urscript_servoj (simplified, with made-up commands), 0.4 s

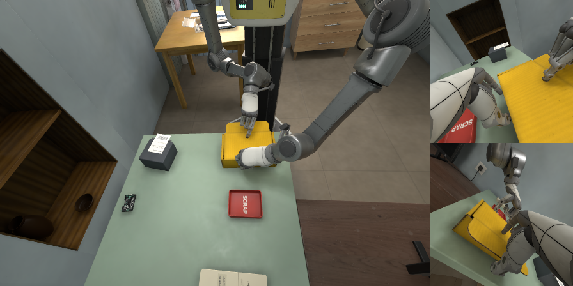R joints -3 0 -58 103 -48 -69 46, 449 47 70, 33 -12 -94, 93 22 30, 49, tips 11 7 134, 16 96 135, 7 47 80, -11 43 71. L joints 77 38 -128 76 20 27 71, 603 86 61, -23 -16 -96, -31 95 -8, 31, tips 13 -18 134, 16 -83 136, 7 -47 80, -11 -44 71. Torso joints 849. Base. Camera 988 182 715, -53 -31 -79, -33 93 -14
right: servoj([-0.0544, -0.0007, -1.0113, 1.7956, -0.8439, -1.1969, 0.7983])
right: rq_move(135)
right: set_thumb([0.011, 0.007, 0.134])
right: set_index([0.016, 0.096, 0.135])
right: set_middle([0.007, 0.047, 0.080])
right: set_ring([-0.011, 0.043, 0.071])
left: servoj([1.3384, 0.6705, -2.2276, 1.3351, 0.3538, 0.4731, 1.2305])
left: rq_move(178)
left: set_thumb([0.013, -0.018, 0.134])
left: set_index([0.016, -0.083, 0.136])
left: set_middle([0.007, -0.047, 0.080])
left: set_ring([-0.011, -0.044, 0.071])
set_torso([0.849])
set_base([0.000, 0.000, 0.0000])

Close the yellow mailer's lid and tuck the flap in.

right: servoj([0.0476, -0.0301, -1.0128, 1.8417, -0.6411, -1.4452, 0.6848])
right: rq_move(117)
right: set_thumb([0.011, 0.002, 0.133])
right: set_index([0.016, 0.101, 0.135])
left: servoj([1.3393, 0.6702, -2.2285, 1.3339, 0.3538, 0.4749, 1.2313])
left: set_middle([0.007, -0.047, 0.079])
set_base([0.000, 0.000, 0.0002])
